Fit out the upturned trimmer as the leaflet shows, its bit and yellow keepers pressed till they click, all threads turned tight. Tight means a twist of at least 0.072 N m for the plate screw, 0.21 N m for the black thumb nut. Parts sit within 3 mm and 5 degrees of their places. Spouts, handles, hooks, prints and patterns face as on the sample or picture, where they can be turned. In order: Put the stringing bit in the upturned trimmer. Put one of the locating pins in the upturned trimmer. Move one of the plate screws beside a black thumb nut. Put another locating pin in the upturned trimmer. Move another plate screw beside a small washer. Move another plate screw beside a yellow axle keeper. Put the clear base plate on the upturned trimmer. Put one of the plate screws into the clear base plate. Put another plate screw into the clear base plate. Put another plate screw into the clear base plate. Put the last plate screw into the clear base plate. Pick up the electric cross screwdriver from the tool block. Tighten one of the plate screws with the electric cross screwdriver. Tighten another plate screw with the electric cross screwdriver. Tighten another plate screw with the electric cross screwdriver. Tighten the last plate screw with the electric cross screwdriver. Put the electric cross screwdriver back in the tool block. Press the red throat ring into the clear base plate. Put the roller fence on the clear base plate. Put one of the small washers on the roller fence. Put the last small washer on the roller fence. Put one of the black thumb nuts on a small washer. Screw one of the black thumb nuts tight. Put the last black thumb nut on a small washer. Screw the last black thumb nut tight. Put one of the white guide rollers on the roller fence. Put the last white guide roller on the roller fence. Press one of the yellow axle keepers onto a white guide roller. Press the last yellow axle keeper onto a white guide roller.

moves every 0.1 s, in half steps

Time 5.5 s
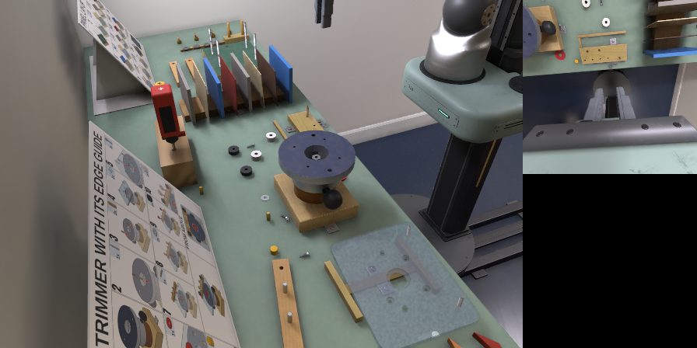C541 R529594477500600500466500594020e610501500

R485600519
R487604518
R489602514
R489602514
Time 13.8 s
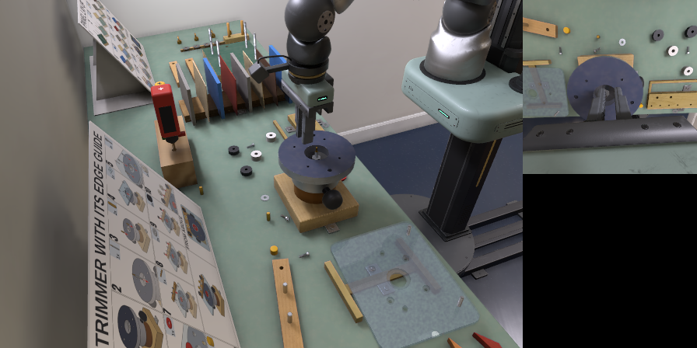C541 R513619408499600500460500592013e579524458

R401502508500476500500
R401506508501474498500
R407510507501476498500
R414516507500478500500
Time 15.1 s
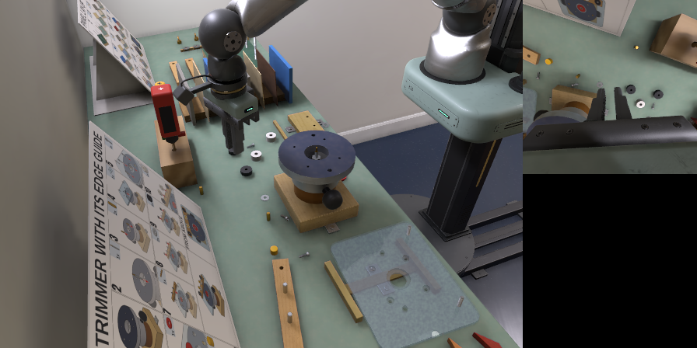C541 R481626411500600500436500577013e556545456

R506488492501504498500
R515478484500510497500
R526488472500520497500
R532506464501528496500
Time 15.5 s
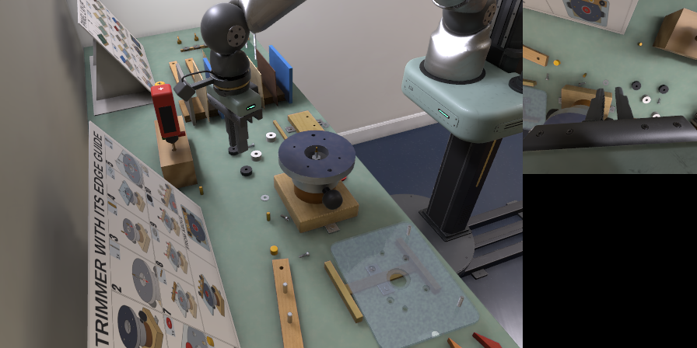C541 R485623407501600500443501582016e558544455

R533522463500532493500
R530532467500532493500
R523538473502532494500
R521546476503532492500
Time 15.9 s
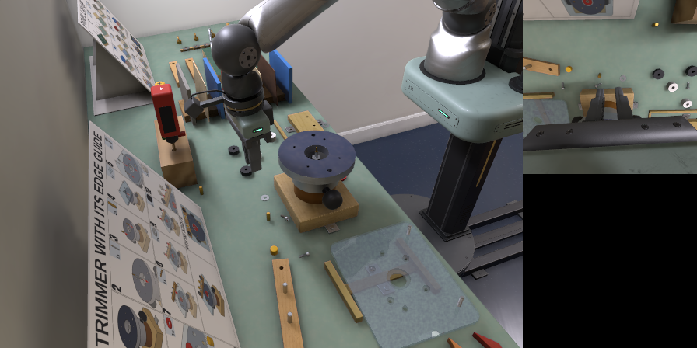C541 R491629399506600500465502594016e559548450

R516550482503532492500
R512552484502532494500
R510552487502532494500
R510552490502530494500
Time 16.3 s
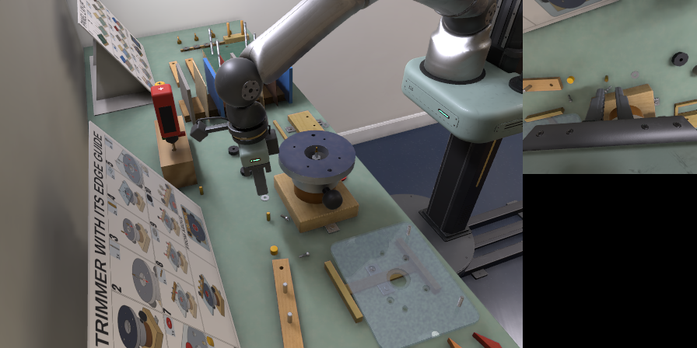C541 R494641396512599500490501599016e558555446

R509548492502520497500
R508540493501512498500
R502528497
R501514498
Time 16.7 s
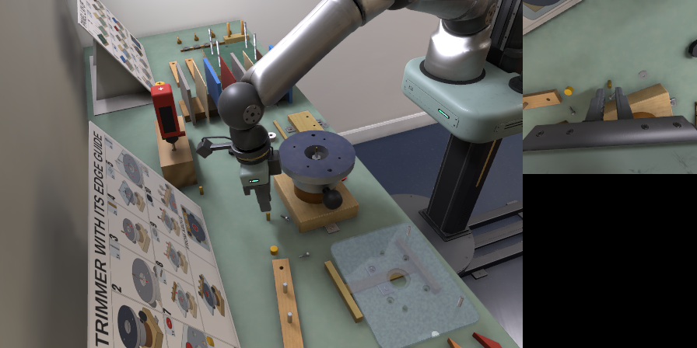C541 R496650394514599500501500600016e557560444

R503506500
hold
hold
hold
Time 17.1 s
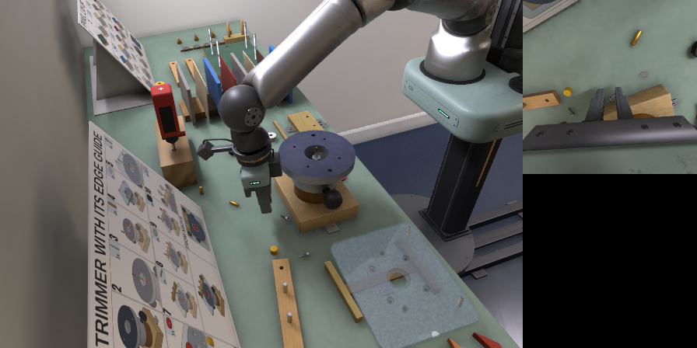C541 R496650394513599500501500600016e557560444

hold
hold
R499478502500502500500
R495454506500504500500
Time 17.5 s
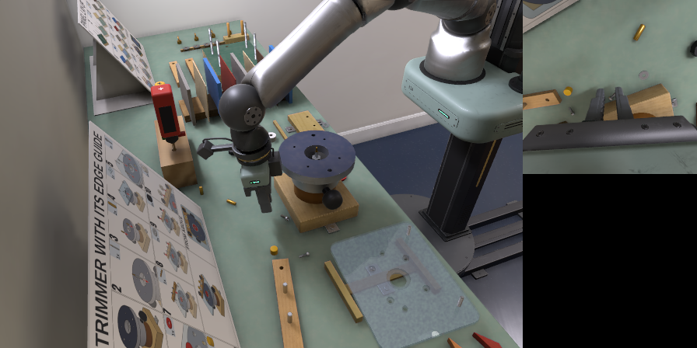C541 R496649394514599500501500600016e557559444

R482444534500508503500
R466450562502512504500
R457466580501514506500
R457486580499512504500
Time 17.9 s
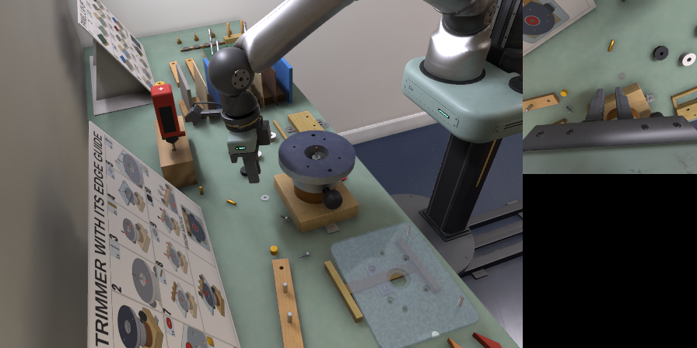C541 R489638406510599499509500600016e557550450

R464500568500510503500
R472510549500506503500e492498511
R486514525
R497514508
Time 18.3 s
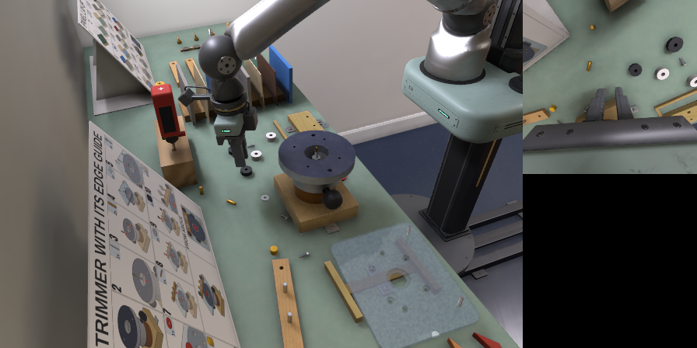C541 R483640417509600498514500599016e555549454

hold
hold
R500500500
hold
R500498497500502500503
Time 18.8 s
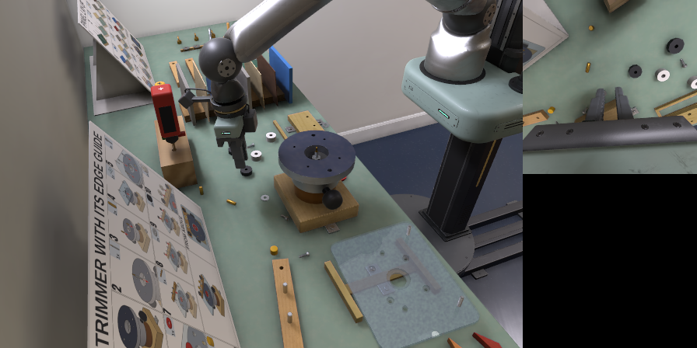C541 R483641418508600498514500599016e555549454

R497486490502508501500
R495476481503512502500
R491494466502522504500
R487524455502532507500
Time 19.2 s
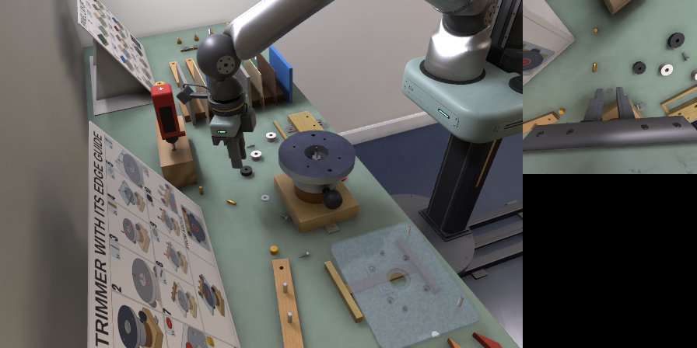C541 R482638413507600499525499597019e555551451

R486546459504536508500
R491556468502536507500
R493554482501528506500
R496548489501518506500
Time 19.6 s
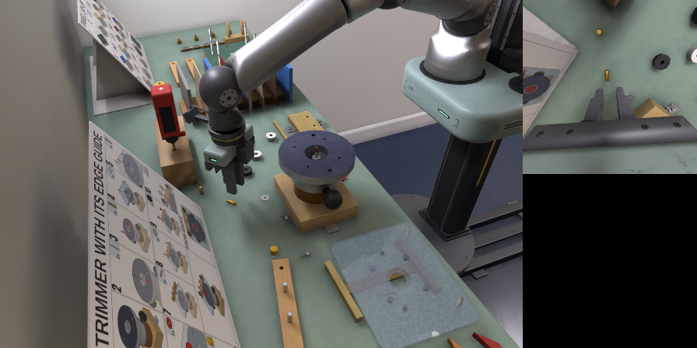C541 R480649406502600500549499587019e555560445

R499534494499510504500
R501520498
R500508500
hold
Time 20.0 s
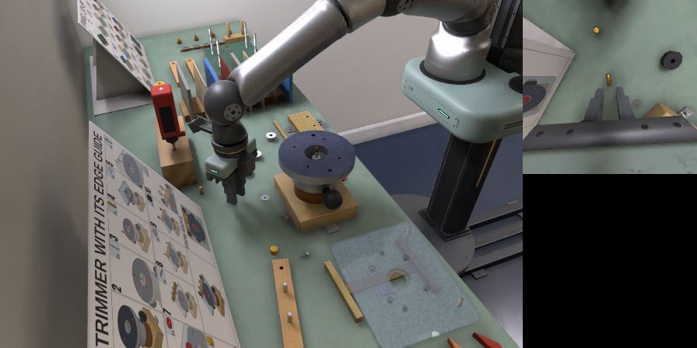C541 R480655405500600500552500585019e555563444

hold
hold
R499516502
R499530502501498498500
R500528500
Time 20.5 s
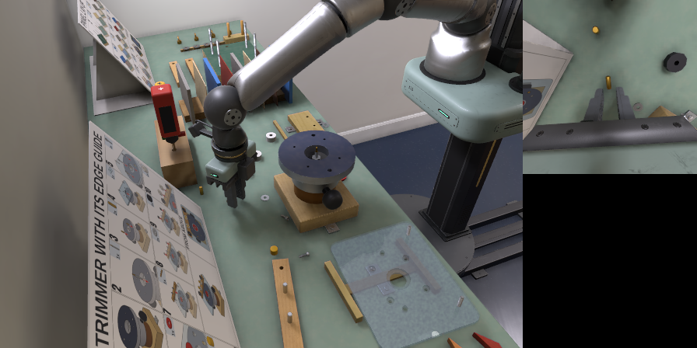C541 R480658406500600500552500585019e554565444

R500516500
hold
hold
hold
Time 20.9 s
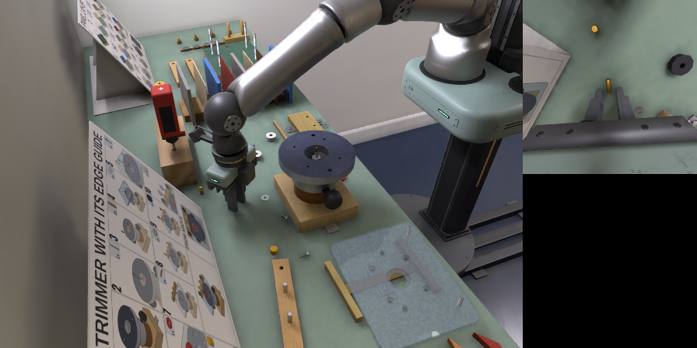C541 R480660406500600500552499586019e553566444

R500500500499500502480
hold
hold
hold
hold
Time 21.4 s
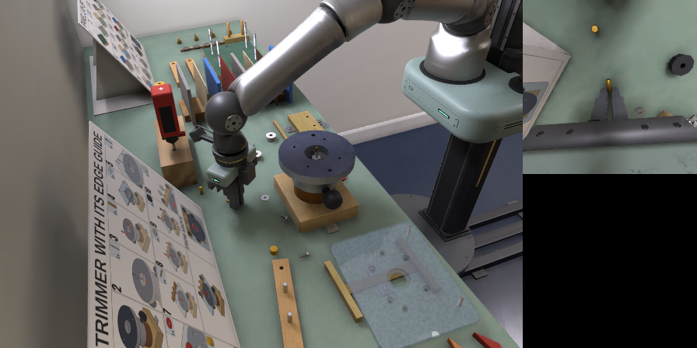C541 R480660405500600500552500586006e554565444

R500500500
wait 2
R502490501
R504476501498500499500
R509460502494502495500
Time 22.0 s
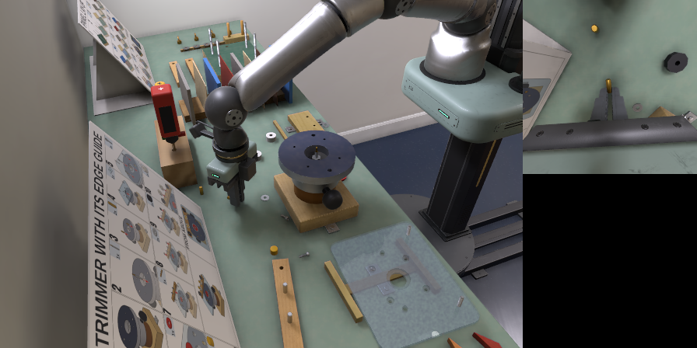C541 R480657406501600499552501586006e554564444

R512448504487506490500
R515446507479508484500
R514450505475508481500
R514454505474508478500
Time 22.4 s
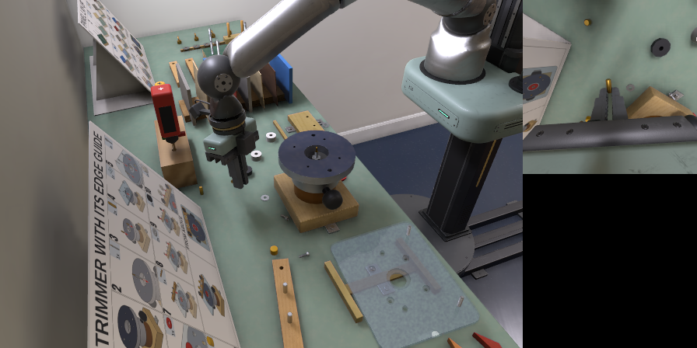C541 R483645407512598482557508582006e553555452

R515456504473508477500
R516456505473508477500
R515456507473508477500
R518458506474508478500
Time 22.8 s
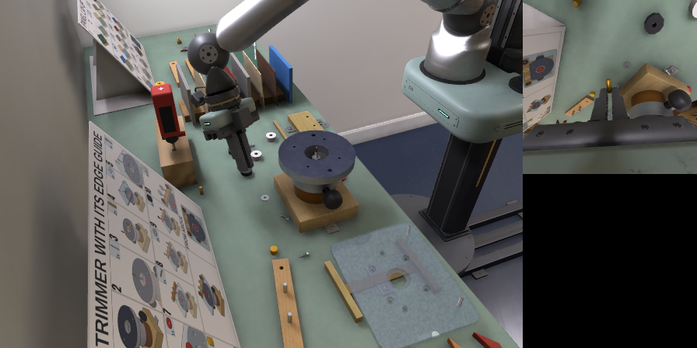C541 R487635408527588462564513576006e549550462

R520458507475508476500
R523460510474508475500
R523462510474508475500
R526464509477506475500
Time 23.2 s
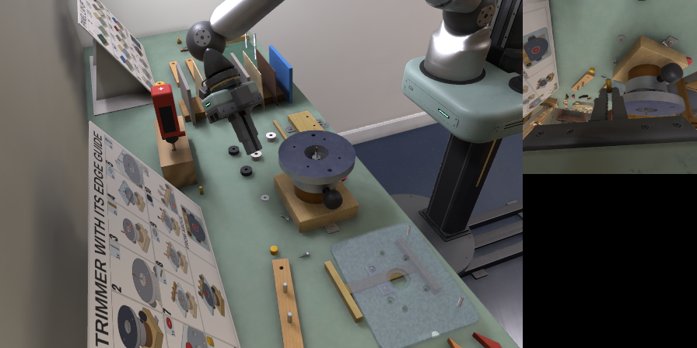C541 R492626410539573444571515569006e546546472

R528466509477506475500
R532466511475506473500
R535468514475506473500
R536474512477504475500
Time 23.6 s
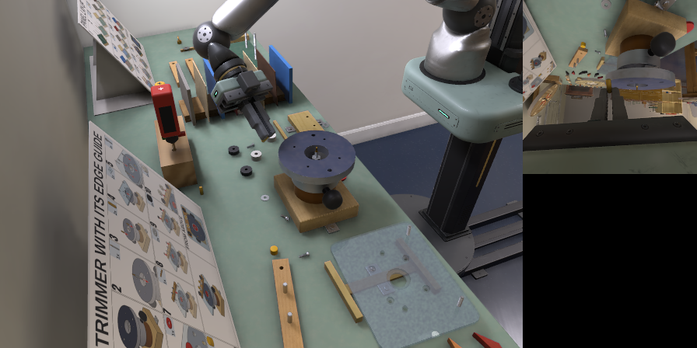C541 R499619413548552430577512563006e545544480

R538478513477504475500
R539482515475504473500
R539484517476502472500
R541490516478502473500e491506521
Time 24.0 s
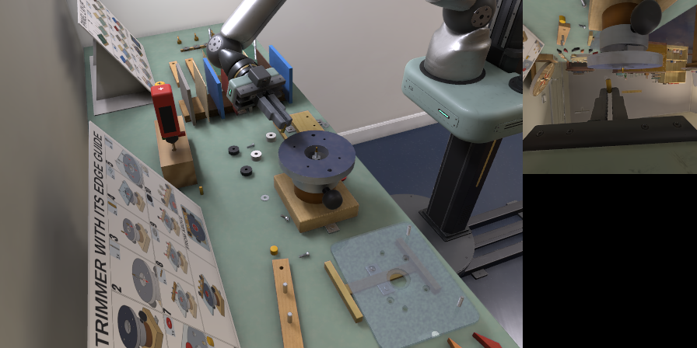C541 R508615416555528421581507559006e543544487

R543494516478502473500e491508518
R548496516478500473500
R548502519478500476500
R542512517483500482500
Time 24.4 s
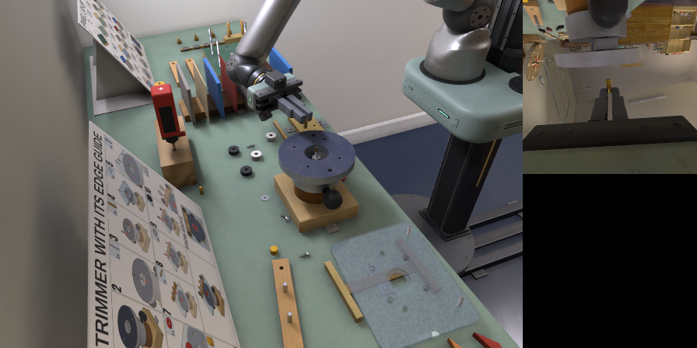C541 R519615420557504418582501557006e541546492

R530522513493500490500
R516522505496500495500
R504518501
hold
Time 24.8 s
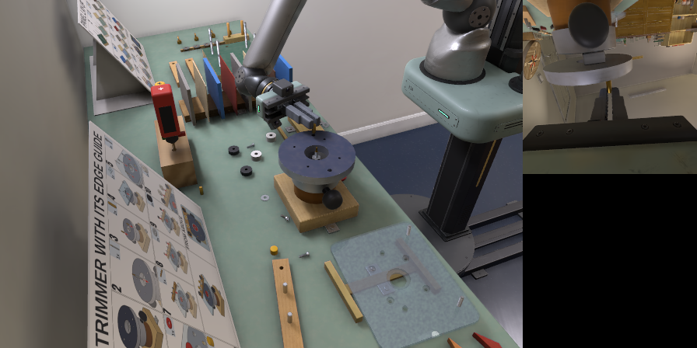C541 R522619421557500418582500557006e539549493

hold
hold
R500502500
R500504500504500498500
R500506500
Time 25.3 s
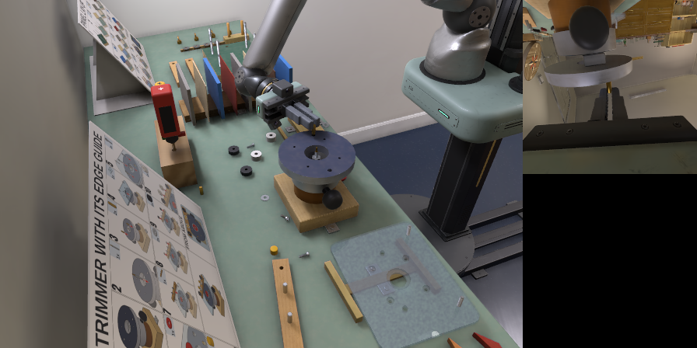C541 R521620421557500418582499557006e539549493

R500508500501500498500
R500510500
R500510500
R500512500
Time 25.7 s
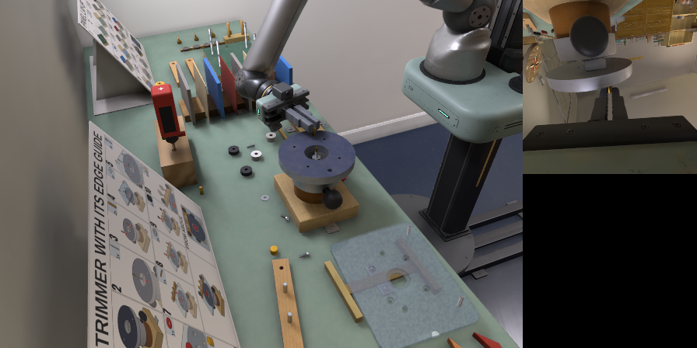C541 R521622421557500418582498557006e538550493

R500514500
R500516500
R500514500
R500508500
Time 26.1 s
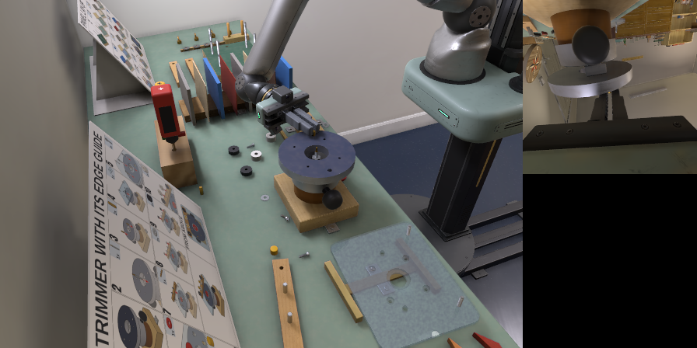C541 R521623421557499418582498557006e537552493

R500502500
hold
hold
R500504500
R500508500
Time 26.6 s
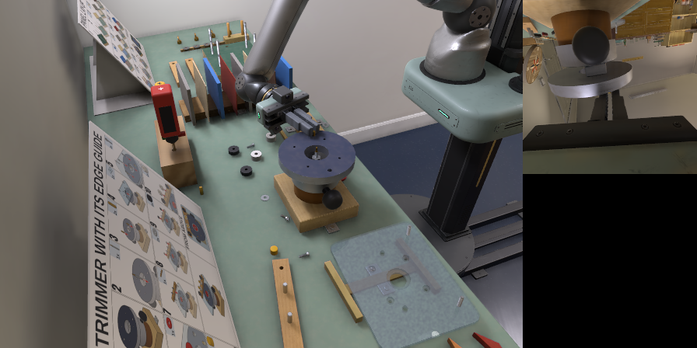C541 R521623421557500418582498557006e538551493

R500510500
R500512500
hold
hold
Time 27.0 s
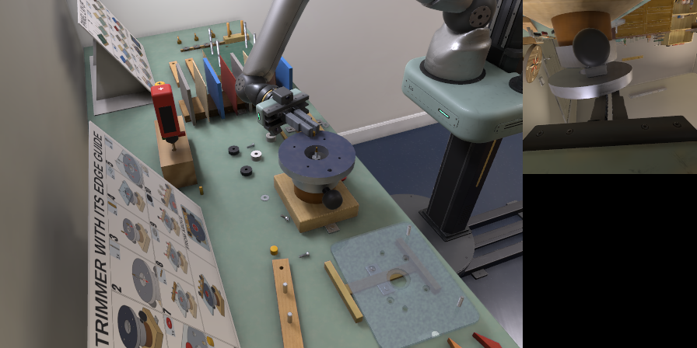C541 R521624421557499418582498557006e537552493

R500504500
R500500500
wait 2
R499498502
hold
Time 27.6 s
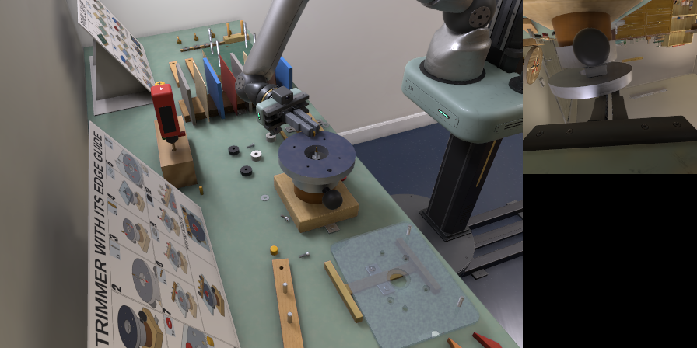C541 R521624421557501418582498557006e538552493

hold
R500500500
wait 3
R500500500500500500510
R500500500500500500509
hold
